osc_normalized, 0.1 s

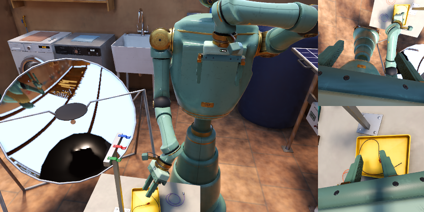R 490 -232 875, 43 -42 -79, -86 -47 -22, 36. L 412 -4 1369, 0 0 -100, 0 -100 0, 110. Camera 1101 -90 1688, -84 -13 -53, -15 99 0

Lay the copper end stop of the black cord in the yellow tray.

[-0.004, 0.004, 0.086, 0.000, 0.000, 0.000, 0.16, 0.000, 0.000, 0.000, 0.000, 0.000, 0.000, -1.00]
